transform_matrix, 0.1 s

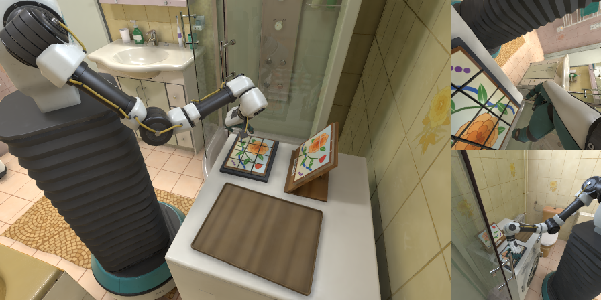R 530 -205 70, 48 20 -85, -60 78 -16, 49, tips 15 3 125, 15 90 126, 6 44 72, -10 40 63, -22 39 57. Base. Camera 108 -892 674, 34 67 -66, 88 -48 -4
matrix: -0.635 -0.603 0.483 0.530 -0.593 0.781 0.196 -0.205 -0.496 -0.162 -0.853 0.070; gripper: 0.049; thumb: 0.015 0.003 0.125; index: 0.015 0.090 0.126; middle: 0.006 0.044 0.072; ring: -0.010 0.040 0.063; little: -0.022 0.039 0.057
base: 0.000 0.000 0.000

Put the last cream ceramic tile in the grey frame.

matrix: -0.701 -0.506 0.502 0.510 -0.513 0.847 0.139 -0.203 -0.496 -0.161 -0.853 0.091; gripper: 0.047; thumb: 0.015 0.004 0.124; middle: 0.006 0.044 0.074; ring: -0.010 0.040 0.065; little: -0.022 0.040 0.059
